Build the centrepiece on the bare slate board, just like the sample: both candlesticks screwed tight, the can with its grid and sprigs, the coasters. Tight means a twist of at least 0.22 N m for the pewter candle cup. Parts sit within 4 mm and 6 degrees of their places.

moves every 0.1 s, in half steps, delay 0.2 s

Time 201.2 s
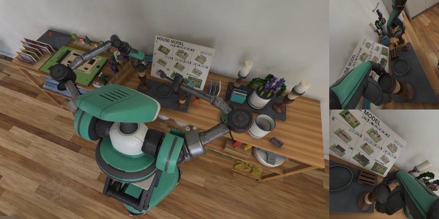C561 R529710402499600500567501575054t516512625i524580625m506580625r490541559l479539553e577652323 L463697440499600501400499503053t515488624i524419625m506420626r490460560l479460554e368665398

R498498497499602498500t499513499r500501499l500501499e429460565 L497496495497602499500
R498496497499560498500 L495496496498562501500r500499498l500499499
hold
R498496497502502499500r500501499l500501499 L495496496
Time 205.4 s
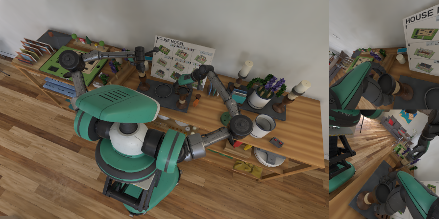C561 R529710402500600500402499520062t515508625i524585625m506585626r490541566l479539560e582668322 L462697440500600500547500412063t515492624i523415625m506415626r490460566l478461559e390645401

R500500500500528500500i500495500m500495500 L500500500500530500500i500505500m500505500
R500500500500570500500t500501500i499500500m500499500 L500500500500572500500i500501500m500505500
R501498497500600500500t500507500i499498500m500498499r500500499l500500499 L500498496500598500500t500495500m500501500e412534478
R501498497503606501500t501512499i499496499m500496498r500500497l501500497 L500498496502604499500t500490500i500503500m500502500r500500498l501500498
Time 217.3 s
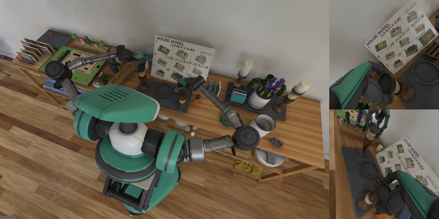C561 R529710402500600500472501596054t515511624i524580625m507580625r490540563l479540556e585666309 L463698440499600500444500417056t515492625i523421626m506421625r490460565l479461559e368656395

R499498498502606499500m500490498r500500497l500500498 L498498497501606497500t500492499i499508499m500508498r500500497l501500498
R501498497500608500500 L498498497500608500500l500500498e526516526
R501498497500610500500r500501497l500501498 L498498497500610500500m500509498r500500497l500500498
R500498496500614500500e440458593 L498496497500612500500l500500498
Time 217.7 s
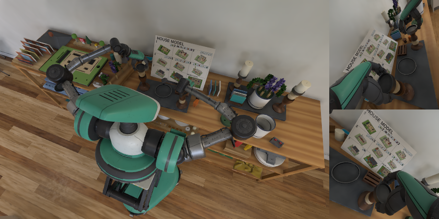C561 R529710402500600500544500590053t515512624i524580625m506581626r490540560l479540554e581658317 L463698440500600501403500476054t516489625i524420626m506421626r490460561l479461556e365663395

R498498497500614500500e427454587 L496498497497614499500
R498498497497614499500r500501498l500501498e413434570 L496498497498614501500t499493500r500499498l500499498e593498546
R497496495497586499500e424440545 L496496497500588500500
R495496496499542498500 L495496498500544500500
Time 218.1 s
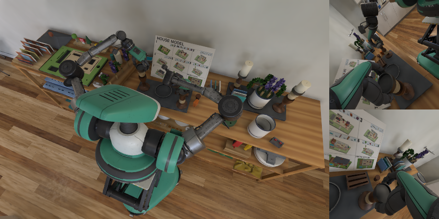C561 R529711402499600501595500530053t516511624i524580625m507580626r490541557l478541552e570649335 L463698440500600500415500553054t516489624i523420626m506421626r491460559l479460554e377664404

R495496496500512500500t499513499r500502499 L495496498498512501500r499499499l500499499
hold
hold
R495498496500500500500t499521497i499489499m499488497r500500501 Lt500484498i500512498m500512496r500498499
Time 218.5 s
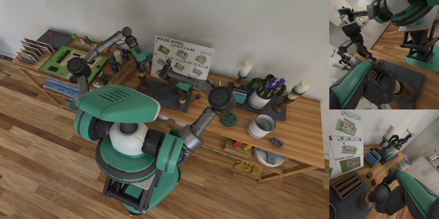C561 R529710402500600500600500501054t516511624i524580625m507580626r490543556l478542551e560642341 L463698440501600500435500576054t515490625i523420626m506422626r490459557l479459552e387664408

R495498496500504500500t499526496i499486498m499485496 L495496498500504500500t500479498i499515498m500515496
R496498497498510501500t499527495i498485498m499484496 L495496498500510500500
R496498497498516501500m500484496r499500500e487490505 L495496498499516503500
R495498496500518500500e479480503 L496496500499520503500t501479497l500499499
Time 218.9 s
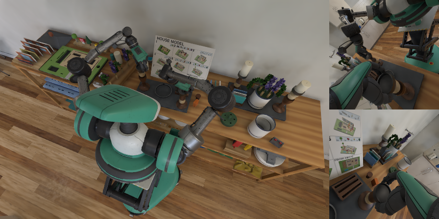C561 R529710402500600500600500499053t516512624i525579625m506580626r490543556l478542551e560642342 L463698440501600500436500577052t515489625i524421625m506422625r490457556l478459552e387664408

R495498496500520500500 L494496501500522500500
R495498496498522501500e488494507 L494496501500522500500
R495498496498522501500 L496496500499522503500
R495498496498522501500 L496498500499522503500
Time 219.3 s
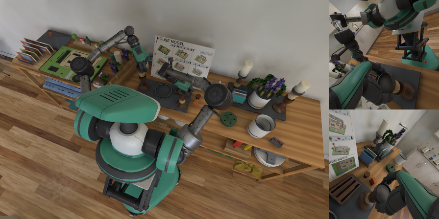C561 R529710402501600500599499485052t515512624i525579625m507580626r489543556l478542551e556639343 L463698440501600500448500586052t515488625i524421626m507422626r490457556l478458551e391664409

R495498496501520502500 L496498500500522500500
R496498497501520502500e489494504 L496496500500522500500
R496498497498522501500e479484503 L494498501501522502500
R496498497498522501500 L496498500501522502500
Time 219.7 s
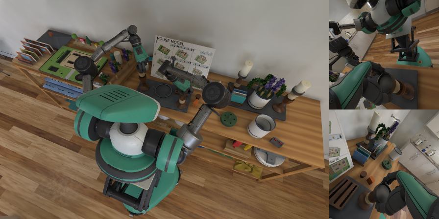C561 R529710402500600501595500470052t515512624i525579625m507580626r489543556l478542551e554639345 L463698440501600500462501593052t515488625i524421626m507422626r490457556l478458551e395664410

R495498496499522503500e487494505 L496498500501520502500
R495498496501522502500t502527495 L496498500499520503500
R496498497500522500500 L494498501499522503500
R496500497498520501500 L494498501501522502500e521486500
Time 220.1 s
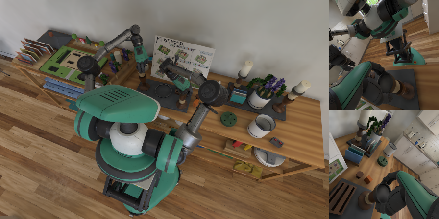C561 R529710402500600500589500455052t514512624i525579625m507580626r489543556l478542551e551637346 L463698440501600500477500597052t515488625i524421626m507422626r490457556l478458551e399664411

R496498497499520503500 L496498500501522502500e521474497
R495498496499522503500e483490503 L497498502501522502500e521464493
R496500497498522501500e486490499 L497498502500522500500e525462491
R495498498500516500500 L495498503500516500500
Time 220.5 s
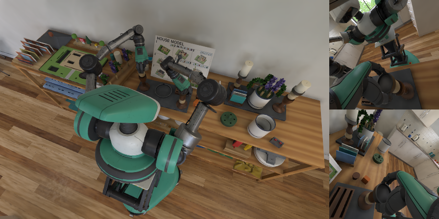C561 R530710402500600500581500442052t515511624i524579625m507579626r489543556l478542551e549638348 L463698439501600500493500600052t514488625i524421626m507422626r490457556l478458551e403662411

Le508484493
R495500498499502503500
Lt503480497m499516495
R497498499500500500500
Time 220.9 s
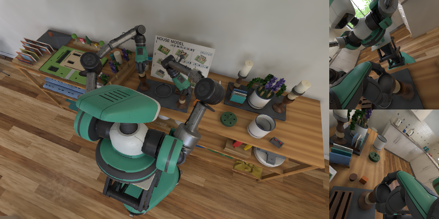C561 R530710402501600500576499435052t515511624i524578625m507579626r489543556l478542551e547637348 L463698439501600499502501600052t514488625i524421626m507422626r490457556l478458551e406657410

hold
hold
hold
hold
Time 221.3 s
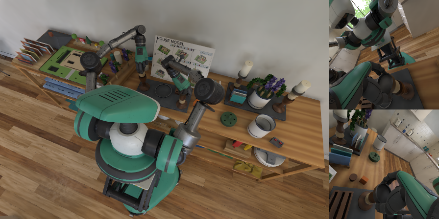C561 R530710402502600500576499434052t515511624i524578625m507579626r489543556l478542551e547637348 L463698439501600499502501600052t515488625i523421626m506422625r490457556l478458551e406656409

R498500501500500500500
hold
Rt503528495
R497498499
R498500501500500500500
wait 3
R496498497498504501500t503521497i498490498m499488497
R494498497497498504500t501507500i499497500m500496500
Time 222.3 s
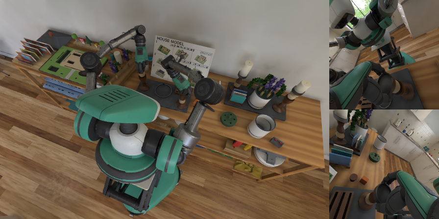C561 R530710402502600501576499435052t514511624i524578625m507579626r489543556l478542551e547637349 L463698439501600499502501600052t515488625i523421626m506422625r490457556l478458551e406656410

R495500498497460504500t500499500i500501500m500501500
R496498497498416501500t499499500i500501500m500501500
R497498499500392500500t498499500i500501500m500502500e533480452
R497498502500386500500t499498500i500501500m500502500
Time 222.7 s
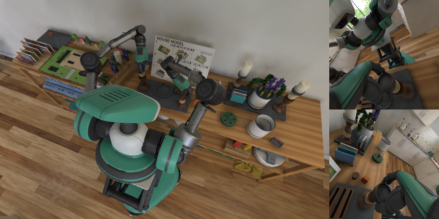C561 R529711401500600500586500449056t516510624i524580626m507581626r489543556l478542551e548636347 L463698439501600499502501600052t515488625i523421626m506422625r490457556l478458551e406656410

R497500502499384498500t500495500i500505500m500506500r500499501l500499501e567510439
R498500501499392498500t500496500i500507500m500506500r500498504
R497500499500432500500t500498500i499506500r500499504l501498505
Ri499502500r501498504l501499503
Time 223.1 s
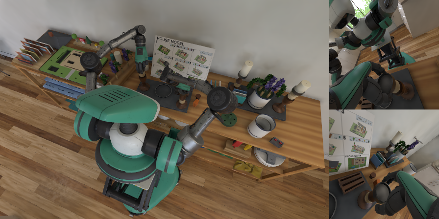C561 R529710401500600500596500528063t515506624i524584626m507585626r490542557l478541551e558635337 L463698439501600499502501600052t515489625i523421626m506422625r490457556l478458551e406656410

R498498501t501501500m500500499r500499505l501499506
R499500503500500500500i500499500r500499505
Ri500499500r500501503l500499504
Rr500500502l500500502
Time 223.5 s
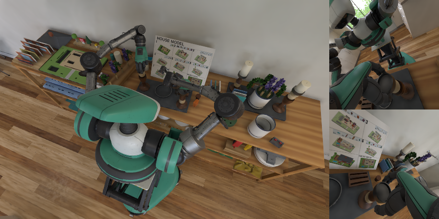C561 R529710401500600500588500547067t515506624i524588626m507588625r490540563l479540557e564637331 L463698439501600499502501600052t515489625i523421626m505422625r490457556l478458551e406656410

Rt500502500i500498500m500497500
R498498501500504500500t500505500i500496500m500495500
R498498501500506500500i500496500
R498500501500508500500t500504500i500496500m500495500
R500500500500508500500t500504500i500496500m499500500
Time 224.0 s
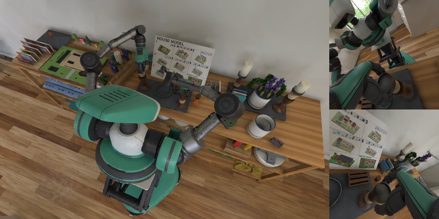C561 R529710401500600500589500546063t515508624i524586626m507585625r490540566l478539559e564637331 L463698439501600499502501600052t515489625i523421626m505422625r490457556l478458551e406656410

R500500500500508500500t500504500i500495500
R498500501500508500500t500499500i500501500m500501500
R498500501500512500500t500508499i499496499m500495499r500500499l501500499
R498500501500518500500t501519497i499491499m500490498r500500497l501500497
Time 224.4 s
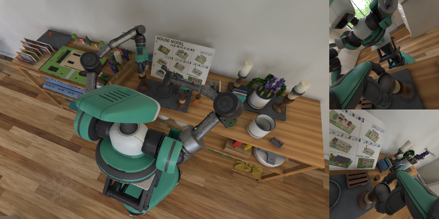C561 R529710401500600500591500541056t515512624i524583626m506583625r490540566l478539559e563637332 L463698439501600499502501600052t515489625i523421626m505422625r490457556l478458551e406656410

R498500501499522498500t502526495i499486498m500487497
R498498501499522498500m500488498r500500497
R500498500500522500500t504526495i498485498m500486497r500500497l501500498
R500498500500522500500t505526495l501501498
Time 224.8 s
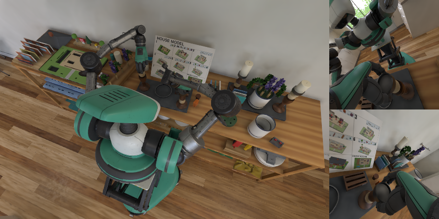C561 R529710401500600500595500531053t514514624i524582625m506582625r490540563l479539557e561637335 L463698439501600499502501600052t515489625i523421626m505422625r490457556l478458551e406656410

R500498500500524500500t506526495r500500497l500500498
R498498501500524500500r500501497l500500498
R500498500500522500500
R500498500500522500500t506527495r500501498l500501498
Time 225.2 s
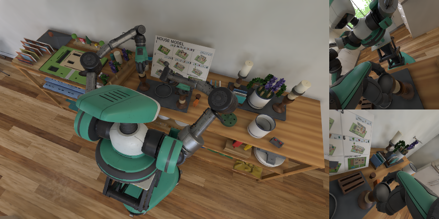C561 R529710401500600500599500516052t513514624i525581625m507581625r490540560l479540555e559637338 L463698439501600499502501600052t515489625i523421626m505422625r490457556l478458551e406656410

R500498500500522500500
R498498501500522500500
R498498501500518500500t506527495m499487498r500501499l500501499e489496509
R498498501500512500500 Lt501480498m501515496
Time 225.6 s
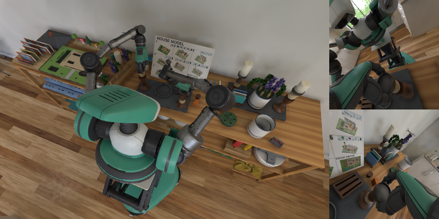C561 R529710401500600500600500500052t514513624i524581625m507581625r490541558l479540552e557637340 L463698439501600499502501600052t515489625i523421626m505422625r490457556l478458551e406656410

R500498500500508500500
R500500500500508500500t507527495m499487497r499501499l500501499
R498500501500508500500
R498498501500510500500
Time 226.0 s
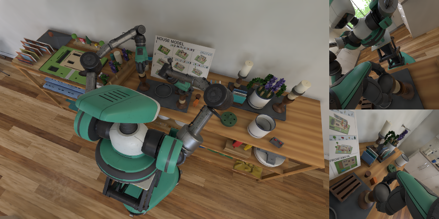C561 R529710401500600500600500491052t514513624i524581625m507581625r490542557l478541552e555637342 L463698439501600499502501600052t514489625i523421626m506422625r490457556l478458551e406656410

R498498501500516500500
R500500500500520500500
R500500500500522500500
R500498500500522500500t509527495r500501500 Lt503480497
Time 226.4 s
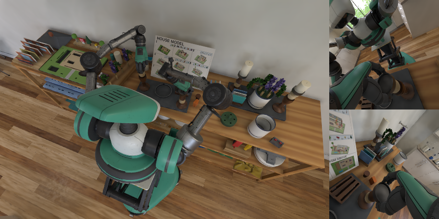C561 R529710401500600500599500484052t514513624i524581625m506581625r490542556l478542551e554637343 L463698439501600500502500600052t514489625i524421626m507422625r490457556l478458551e406656410

R498498501500516500500
hold
hold
Rt511528494
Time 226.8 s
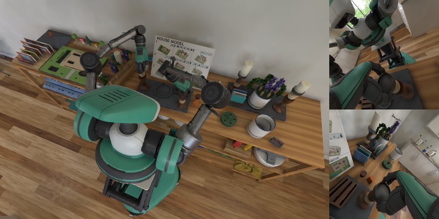C561 R529710401500600500596500472052t513513624i525581625m506580625r490543556l478542551e553638344 L463698439501600499502500600052t514489625i524421626m507422625r490457556l478458551e406656410

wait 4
Rt512528494i496486498 L498500501500500500500
Lt504479497
R499498503
hold
L498500501500500500500
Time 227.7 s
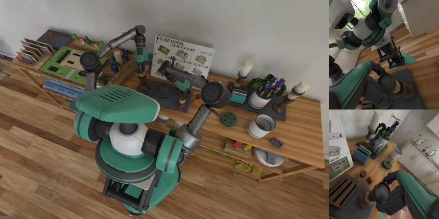C561 R529710401500600500596500472052t514514624i524581625m506580625r490543556l478542551e553638344 L463698439502600499503501600052t515489625i524421626m507422625r490457556l478458551e406656410

hold
hold
Rt513528494
Lt502484499i499510499m499510498
